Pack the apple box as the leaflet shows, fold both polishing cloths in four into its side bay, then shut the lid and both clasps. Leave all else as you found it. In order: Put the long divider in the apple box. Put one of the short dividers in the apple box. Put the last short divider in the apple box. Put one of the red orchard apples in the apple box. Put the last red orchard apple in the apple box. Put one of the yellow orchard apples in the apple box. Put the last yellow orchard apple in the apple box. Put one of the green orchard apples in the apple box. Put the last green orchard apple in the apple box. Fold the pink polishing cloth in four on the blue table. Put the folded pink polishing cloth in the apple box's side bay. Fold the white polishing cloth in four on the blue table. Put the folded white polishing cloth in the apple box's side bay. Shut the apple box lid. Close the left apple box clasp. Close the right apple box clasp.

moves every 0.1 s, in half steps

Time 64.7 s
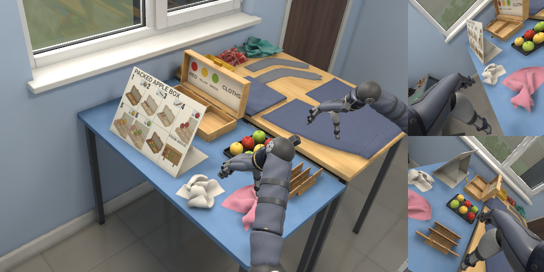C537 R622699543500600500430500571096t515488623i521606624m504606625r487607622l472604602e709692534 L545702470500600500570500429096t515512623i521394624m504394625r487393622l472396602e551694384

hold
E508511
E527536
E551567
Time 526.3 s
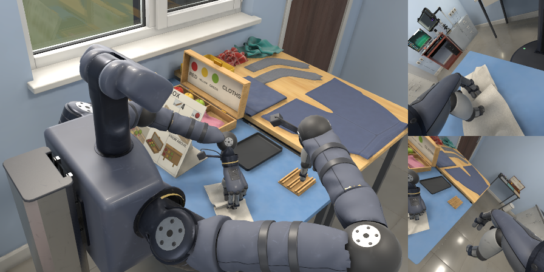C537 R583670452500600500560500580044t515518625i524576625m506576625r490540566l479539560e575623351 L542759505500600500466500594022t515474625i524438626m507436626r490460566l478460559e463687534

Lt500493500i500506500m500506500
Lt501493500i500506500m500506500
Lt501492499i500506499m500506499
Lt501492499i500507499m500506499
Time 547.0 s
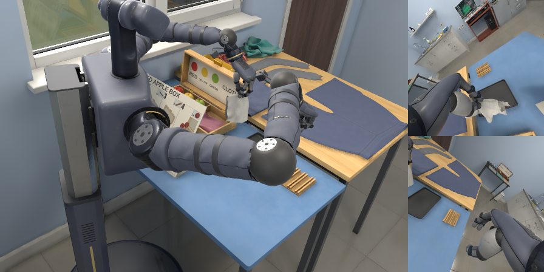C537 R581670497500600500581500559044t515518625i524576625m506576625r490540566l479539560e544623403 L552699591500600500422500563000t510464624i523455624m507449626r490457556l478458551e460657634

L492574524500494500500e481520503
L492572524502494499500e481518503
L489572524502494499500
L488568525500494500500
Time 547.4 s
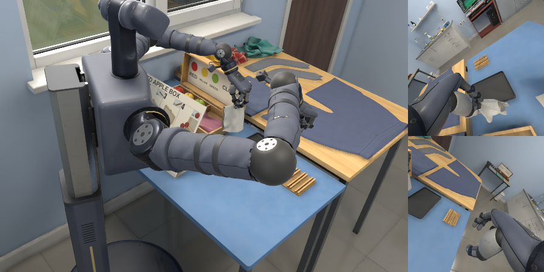C537 R581671497499600500581500559044t515518625i524576625m506576625r490540566l479539560e544623403 L550715596500600500419500559000t510464624i523455624m507449626r490457556l478458551e456661634

L486564526500496500500
L479550530
L471536533
L468528535499498498500
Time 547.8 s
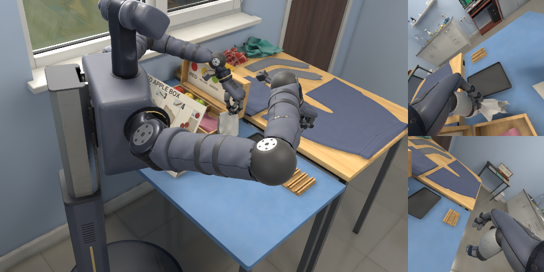C537 R581671498499600500581500559044t515518625i524576625m506576625r490540566l479539560e544623403 L546726602500600500418500558000t510464624i523455624m507449626r490457556l478458551e451665635

L465526535
L465524535500500500500
L465524535
L469522532
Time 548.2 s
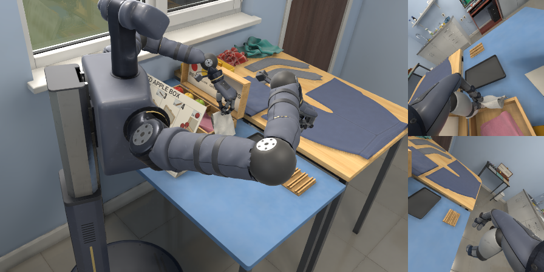C537 R581670498500600500581500559044t515518625i524576625m506576625r490540566l479539560e544623403 L538732610500600500418500557000t510464624i523455624m507449626r490457556l478458551e443666635

L470520531
L472518530
L474518526
L474518526
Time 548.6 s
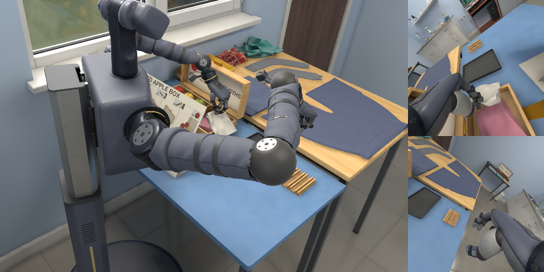C537 R581671497500600500581500559044t515518625i524576625m506576625r490540566l479539560e544623403 L532736617500600500418500557000t510464624i523455624m507449626r490457556l478458551e438666635

L474516526
L474514526
L474516526
L474516526
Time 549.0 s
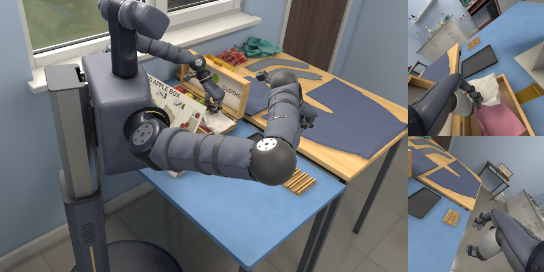C537 R581671497500600500581500559044t515518625i524576625m506576625r490540566l479539560e544623403 L526740623500600500418500557000t510464624i523455624m507449626r490457556l478458551e434666635

L474516526
L476516525
L474516526e488490500
L474516526e487494499
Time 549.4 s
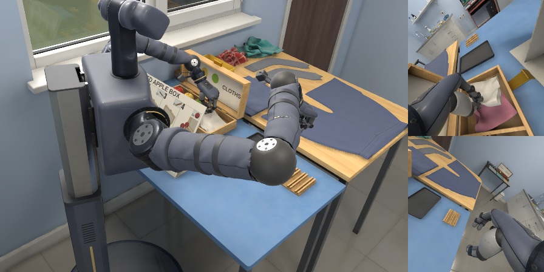C537 R581671498499600500581500559044t515518625i524576625m506576625r490540566l479539560e544623403 L521743628500600500418500557000t510464624i523455624m507449626r490457556l478458551e431665635

L476514525e487496499
L483510514
L496502505
hold
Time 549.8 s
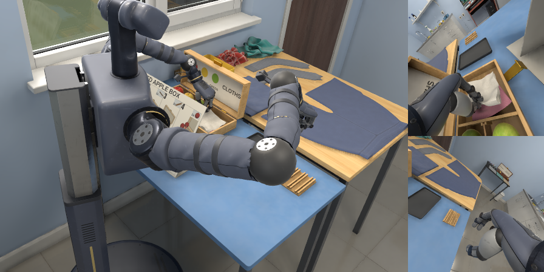C537 R581670498500600500581500559044t515518625i524576625m506576625r490540566l479539560e544623403 L518745632500600500418500557000t510464624i523455624m507449626r490457556l478458551e429665635

hold
hold
hold
L498508501500502500500
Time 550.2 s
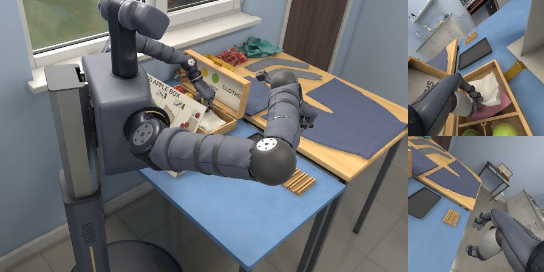C537 R581670498500600500581500559044t515518625i524576625m506576625r490540566l479539560e544623403 L518745632500600500418500557000t510464624i523455624m507449626r490457556l478458551e429665635

L498516501
L498518501500502500500
L498516501500504500500
L497518502500504500500
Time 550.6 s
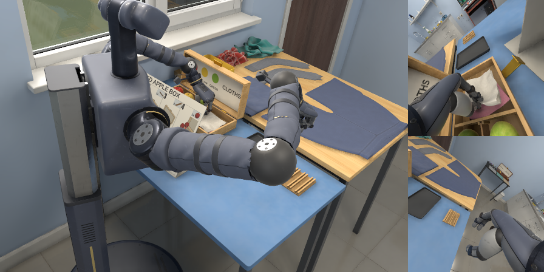C537 R581671498500600500581500559044t515518625i524576625m506576625r490540566l479539560e544623403 L517749632500600500419500559000t510464624i523455624m507449626r490457556l478458551e430666635

L497518502
L499510503500502500500
hold
L500500500
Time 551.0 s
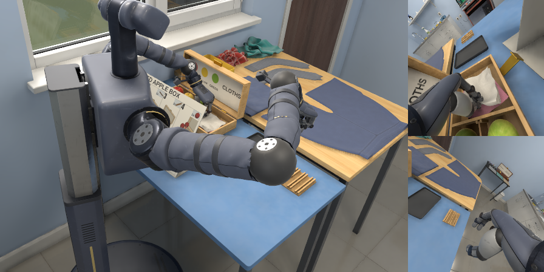C537 R581671498500600500581500559044t515518625i524576625m506576625r490540566l479539560e544623403 L517751633500600500420500560000t510464624i523455624m507449626r490457556l478458551e431667635

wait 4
Lt509461480i494514492m497519488
Lt507473488i497505497m498509493r500501502l501501502
L502498499t505495497i501489501m499495498r500502506l500501503
Lt505508500i501482502m500487500r500503509l501503506
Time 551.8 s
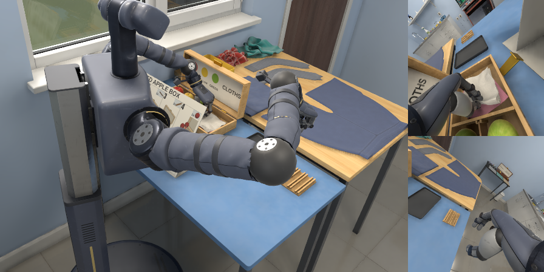C537 R581671497500600500581500559044t515518625i524576625m506576625r490540566l479539560e544623403 L517751632500600500420500560000t510462624i523451625m506446625r490458558l478459553e431667635

Lt505511500i500483501m501487500l501502506
Lt502511501i500488500m501491501r500501505l500501504
Lt500504501i500496500m500497501r500500502l500500502
Ll500500501
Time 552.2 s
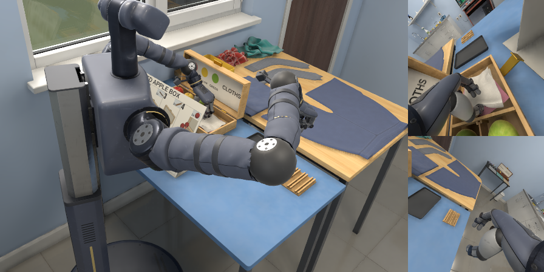C537 R581671497500600500581500559044t515518625i524576625m506576625r490540566l479539560e544623403 L517751632500600500420500560024t515473624i524434625m506433626r490460566l479461559e431667635

Lm500501500
Lt500499500
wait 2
L501498497
hold
L500496500
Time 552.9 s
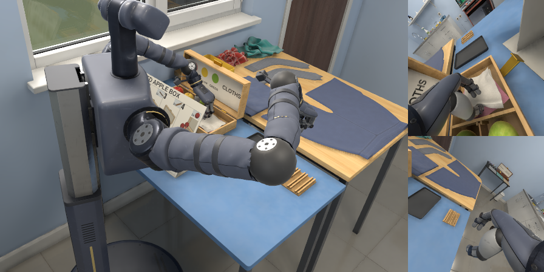C537 R581671498500600500581500559044t515518625i524576625m506576625r490540566l479539560e544623403 L517751632500600500420500560023t515472625i524434626m507434625r490460566l479461559e431667635

L500490500
L500482500
L500478500
L500476500
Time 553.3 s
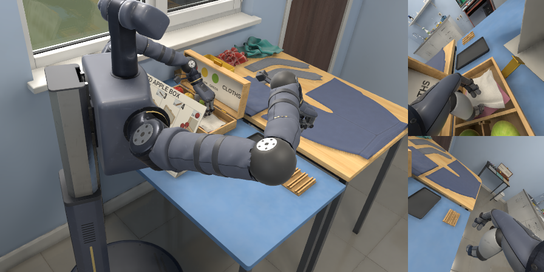C537 R581671498500600500581500559044t515518625i524576625m506576625r490540566l479539560e544623403 L517748632500600500420500560023t515472625i524434626m507434625r490460566l479461559e430666635

L500478500
L499474498
L499462496500504500500
L499452496500508500500
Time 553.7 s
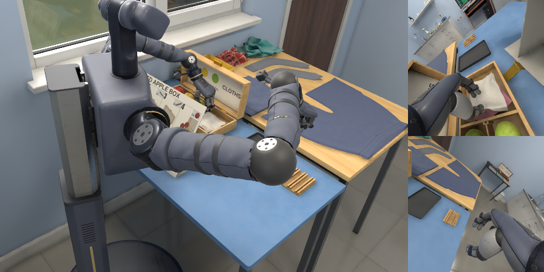C537 R581671498500600500581500559044t515518625i524576625m506576625r490540566l479539560e544623403 L517741632500600500421500561023t515472625i524434626m507434625r490460566l479461559e428664635

L501446494500510500500
L500444493500510500500
L501444494500510500500
L501450494500508500500
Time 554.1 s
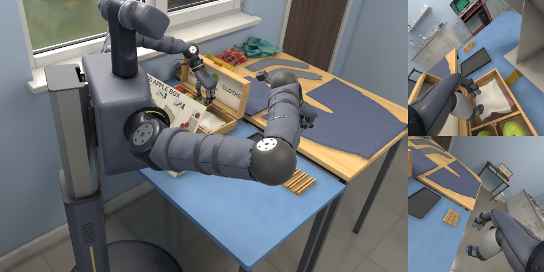C537 R581671497500600500581500559044t515518625i524576625m506576625r490540566l479539560e544623403 L517730631500600500425500567023t515472625i524434626m507434625r490460566l479461559e427661635

L499472496
hold
hold
L499518503504502507500t500498500i500503500m500502500
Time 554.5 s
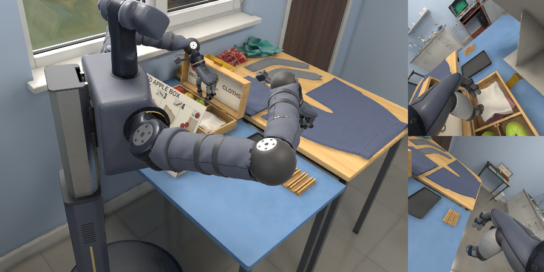C537 R581671497500600500581500559044t515518625i524576625m506576625r490540566l479539560e544623403 L517726630500600500427500568023t515472625i524434626m507434625r490460566l479461559e426660635

L501534504510504512500t500495500i500506500m500505500
L501540504514504515500t500495500i500506500m500505500
L499538506514502515500t500495500i500506500m500506500
L498538504514502515500t500496499i500503499m500502499
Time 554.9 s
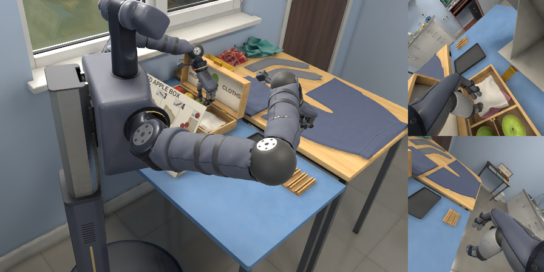C537 R581671498500600500581500559044t515518625i524576625m506576625r490540566l479539560e544623403 L517734632490599509429487569011t515467625i524441626m507440626r490460566l479461559e431663635

L498538504514504515500t501486495i499508497m499507497r500500498l500500498
L498538504514504515500t500496499i499503499m500503499r500500499l501500500e527502501
L499536503513504513500t501491497i499505499m500505498r500499498l500500499e529506500
L499532503510502508500t502487495i498507498m500507497r500500497l500500497e519508500
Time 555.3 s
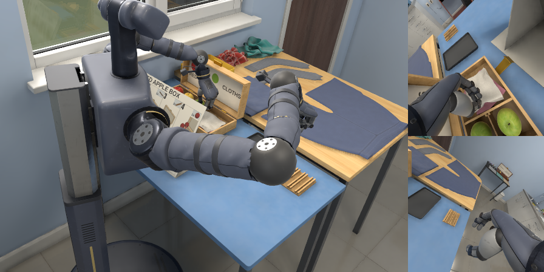C537 R581670498500600500581500559044t515518625i524576625m506576625r490540566l479539560e544623403 L516742633480596520433472569000t516458622i523446624m506445624r490460565l479461559e437664635

L497532502505500504500t499506502i501496501m500497502r500500501l500500501
L498528504t499508503
L498526501l500500502
L498526501l500500501
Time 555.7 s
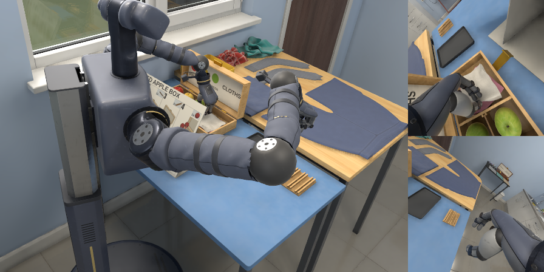C537 R581670498500600500581500559044t515518625i524576625m506576625r490540566l479539560e544623403 L515748633479595522433469568005t515463624i524443625m506443625r490460566l479461559e439666635

L498524501
L498514501
hold
L500500500
hold
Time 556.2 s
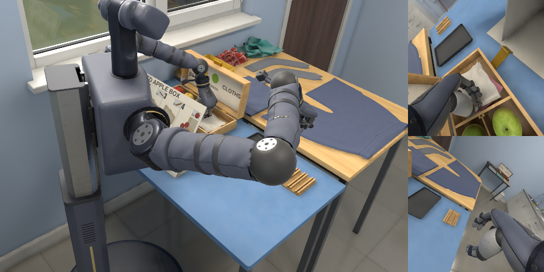C537 R581670497500600500581500559044t515518625i524576625m506576625r490540566l479539560e544623403 L515752634479595522433470568006t515464624i524442625m506442625r490460566l478461560e440668635

hold
L500504500
L500508500
L500510500
L500508500
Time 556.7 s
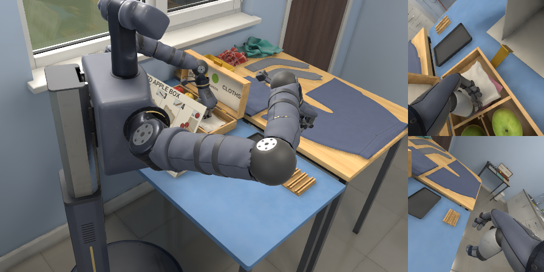C537 R581671497500600500581500559044t515518625i524576625m506576625r490540566l479539560e544623403 L515753634479595522433470568006t515464624i524442625m506442625r490460566l478461560e440668635

L500508500
L500508500
L499510498
L499510498
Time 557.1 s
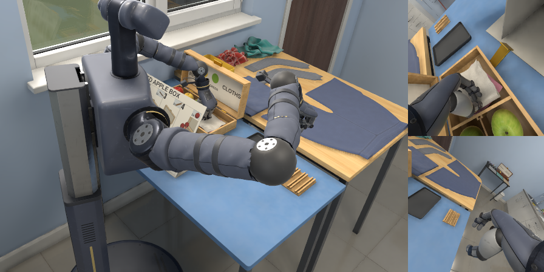C537 R581671497500600500581500559044t515518625i524576625m506576625r490540566l479539560e544623403 L515755634479595522433470568006t515464624i524442625m506443625r490460566l478461560e441669635

L500510500
L500508500
L500500500
Li500499501
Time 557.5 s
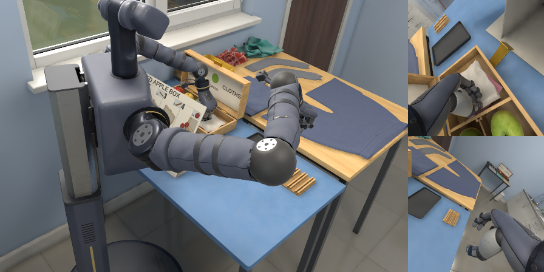C537 R581670497500600500581500559044t515518625i524576625m506576625r490540566l479539560e544623403 L516756633479595522433470568005t515464624i524444625m506443625r490460566l478461560e441669635

hold
Li500499501
hold
hold
L500486500501500502500t500503500i500495500m500496500
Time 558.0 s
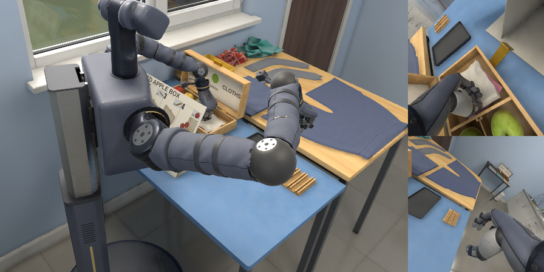C537 R581671497500600500581500559044t515518625i524576625m506576625r490540566l479539560e544623403 L516755634479595522433470568006t515464624i524444626m506443625r490460566l478461560e441669635

L500470500t500508500i500488500m500489500
L502460499i500491500m500492500
L502460499i500496500m500496500
L502458499
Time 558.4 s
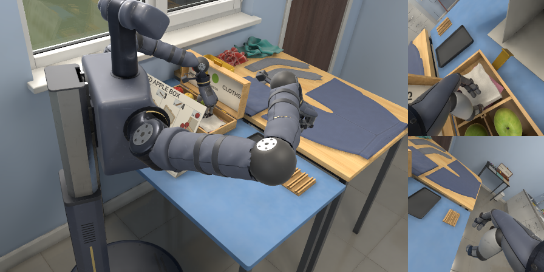C537 R581671497500600500581500559044t515518625i524576625m506576625r490540566l479539560e544623403 L516748633478595522434469568022t515471624i524434626m506434625r490460566l478461560e439667635

L500458500500502500500
L499448503495502496500
L498440504490500492500
L496432505488500489500
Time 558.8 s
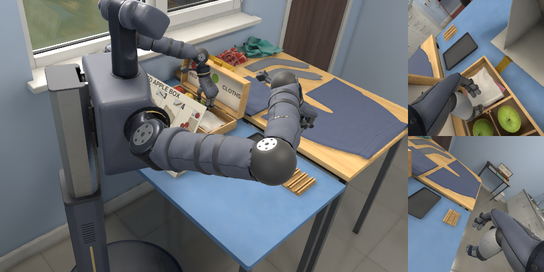C537 R581671498499600500581500559044t515518625i524576625m506576625r490540566l479539560e544623403 L516737634481596519433473569023t515472624i524434626m506434625r490460566l478461560e435664636

L494426506487500487500
L494426506486500485500
L494432506487500487500
L498458504490500492500
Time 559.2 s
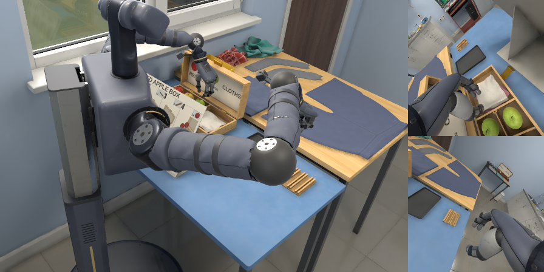C537 R581670497500600500581500559044t515518625i524576625m506576625r490540566l479539560e544623403 L515722635491599510431487571023t515472624i524434626m506434625r490460566l478461560e429660635

hold
L500500500
hold
L498494501t500504500i500496500m500496500
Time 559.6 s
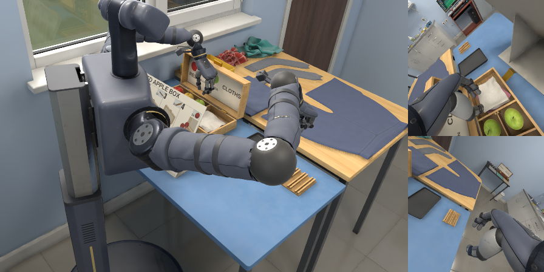C537 R581671498499600500581500559044t515518625i524576625m506576625r490540566l479539560e544623403 L515720635493599508431489572023t515472624i524434626m506434625r490460566l478461560e428660635

L498468508498500497500t500513500i500488500m500488500
L500440514494500494500t500520500i500480500m500480500
L500428519493500493500t500519500i500481500m500481500
L500428522493500493500
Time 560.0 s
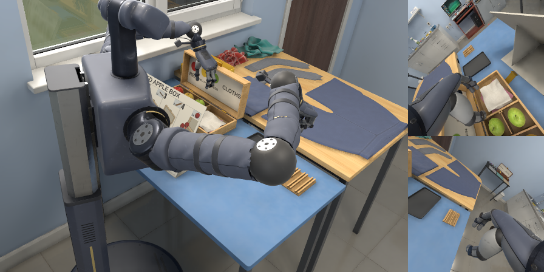C537 R581670497500600500581500559044t515518625i524576625m506576625r490540566l479539560e544623403 L515709637496600504431494572060t515490625i524415626m506415625r490460566l478461560e427658635

L502434529494500494500
L510444537495500496500m500499500e519490504
L517458548e537492505
L522468560e552494507
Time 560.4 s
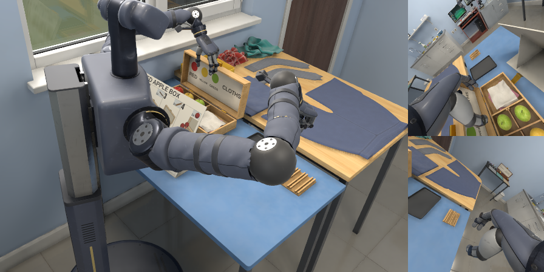C537 R580670497500600500581500559044t515518625i524576625m506576625r490540566l479539560e544623403 L517697645500600501431499572070t515495624i524411626m506411625r490460566l478461560e431656636

L525474565
L525476567500500500500
L525476567
L524478563
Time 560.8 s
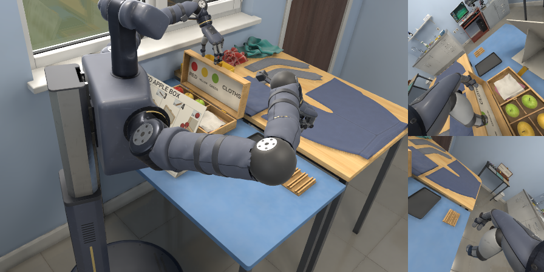C537 R581671498500600500581500559044t515518625i524576625m506576625r490540566l479539560e544623403 L522692658500600500431500572070t515495624i524411626m506411625r490460566l478461560e445655636

L515486538
L506496513
hold
hold
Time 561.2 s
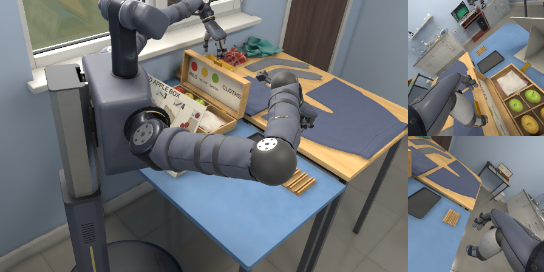C537 R581671497500600500581500559044t515518625i524576625m506576625r490540566l479539560e544623403 L525690665499600500431499572070t515495624i524411626m506411625r490460566l478461560e452654635

hold
hold
Lt501501500i500499500m500501500
Lt500504500i498495500m499513497
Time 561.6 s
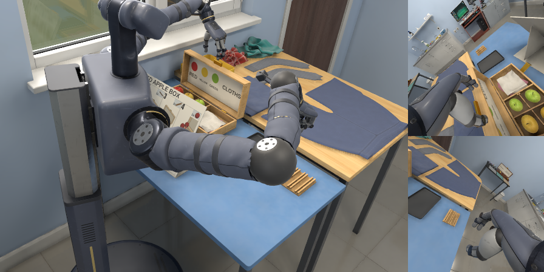C537 R581671498499600500581500559044t515518625i524576625m506576625r490540566l479539560e544623403 L524690665499600501431499572070t515496624i524410626m506411625r490460566l478461560e452654635

Lt500510500i495489500m498534481
Lt500514499i493487498m499540463
Lt501512499i494490498m501529460
Lm501512473
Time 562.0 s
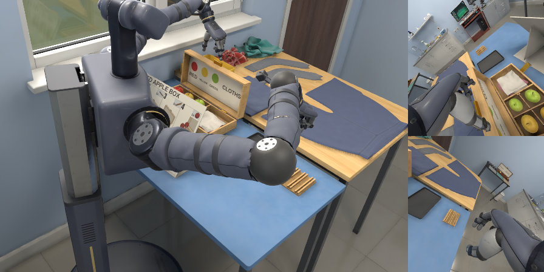C537 R581671498500600500581500559044t515518625i524576625m506576625r490540566l479539560e544623403 L524690665499600501431499572070t515510624i517396624m505454589r490460566l478461560e452654635

Lt500503499
Lm501501494
Lm500500496
hold
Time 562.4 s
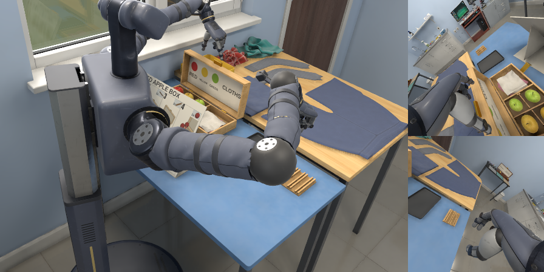C537 R581671498500600500581500559044t515518625i524576625m506576625r490540566l479539560e544623403 L524690665499600501431499572072t515512623i516394624m506457576r490460566l478461560e452654635

hold
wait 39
L504504502t500489502i500511502
L507508507500502500500t500482502i500518502
L510510508t500486503i500514503m500500499r500500499l500500499
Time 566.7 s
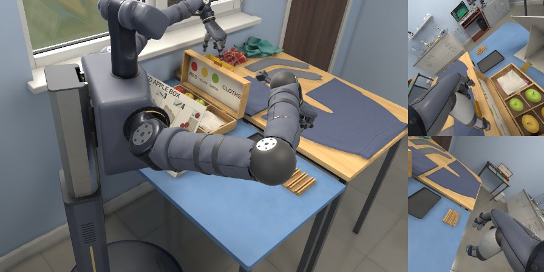C537 R581670497500600500581500559044t515518625i524576625m506576625r490540566l479539560e544623403 L525691665499600501431499573057t515503625i516405626m506457575r490460566l478461560e453654635

L510510508t500499500i500502500r500500501l501500500
L510510508t500499499i500502499
L508510509t500501499i500499499r500500501
L510510508t500498499i500502499
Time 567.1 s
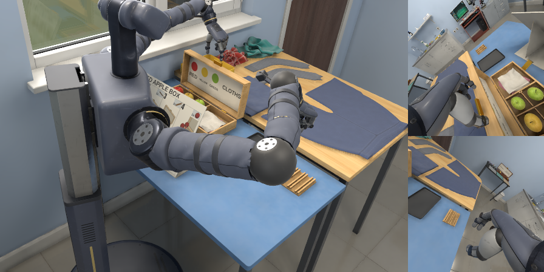C537 R581671497500600500581500559044t515518625i524576625m506576625r490540566l479539560e544623403 L527693667499600500431499573049t515498625i516410625m506457574r490460567l479461560e458654634

L510510508500500500500t500494500i500507500r500500499
L510508508t501479500i501522499m501500498r500500497l500500498
L508508509t500499500i500499500m500500501r500500499l499500500
L509510506499502498500i499492500r500500501l500500501
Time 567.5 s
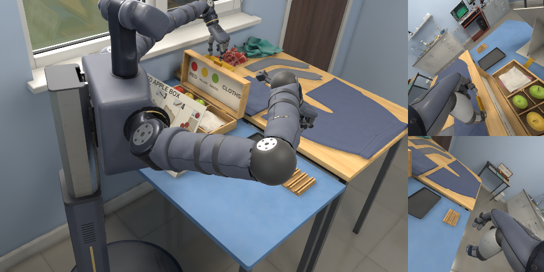C537 R581671498500600500581500559044t515518625i524576625m506576625r490540566l479539560e544623403 L529695669500600500432499573031t516486625i516423625m506457573r490460565l479461559e463654633

L510510508l500500501
L510510508
L507510507
L506512506
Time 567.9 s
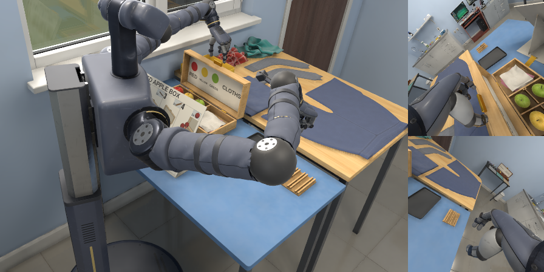C537 R581671497500600500581500559044t515518625i524576625m506576625r490540566l479539560e544623403 L531697671500600500432500573046t515495624i515412625m506457575r490460566l479461560e469654631

L504514502
L501516502
L500516500
L500518500
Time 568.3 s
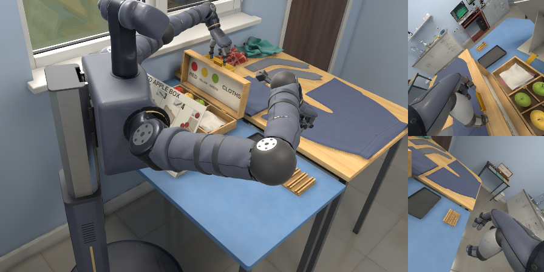C537 R581671498500600500581500559044t515518625i524576625m506576625r490540566l479539560e544623403 L532701671500600500432500573046t515495624i515412625m506457575r490460566l479461560e471655630

L498518501
L500510500
hold
hold
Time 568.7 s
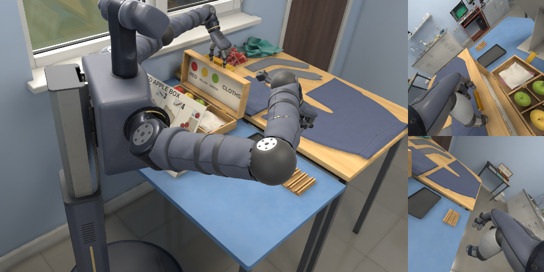C537 R581671497500600500581500559044t515518625i524576625m506576625r490540566l479539560e544623403 L532703671500600500432500573046t515495624i515412625m506457575r490460566l479461560e471656630

hold
Lt499494500i500505500
L501498502
Lt500495500i500505500
Lt500496500i500505500
